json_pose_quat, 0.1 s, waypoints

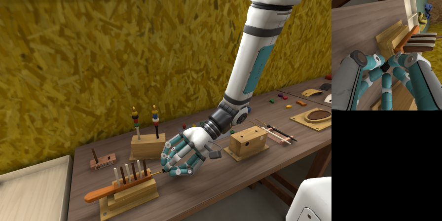R 413 340 50, -30 81 -51, 84 47 27, 22, tips 0 -20 146, 17 -6 146, 11 15 146, -11 15 146, -15 -5 143. Base. Camera 58 344 424, 89 -1 -46, -5 -100 -7
{"arm": {"position": [0.413, 0.340, 0.050], "rotation": [0.358, -0.379, -0.781, -0.346], "gripper": 0.022, "thumb": [0.000, -0.020, 0.146], "index": [0.017, -0.006, 0.146], "middle": [0.011, 0.015, 0.146], "ring": [-0.011, 0.015, 0.146], "little": [-0.015, -0.005, 0.143]}, "base": [0.000, 0.000, 0.000]}

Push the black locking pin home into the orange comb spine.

{"arm": {"position": [0.409, 0.344, 0.047], "rotation": [0.359, -0.378, -0.780, -0.346], "gripper": 0.024, "thumb": [0.000, -0.020, 0.147], "index": [0.019, -0.006, 0.146], "middle": [0.012, 0.016, 0.147], "ring": [-0.012, 0.016, 0.147], "little": [-0.022, -0.007, 0.149]}, "base": [-0.001, 0.000, 0.000]}
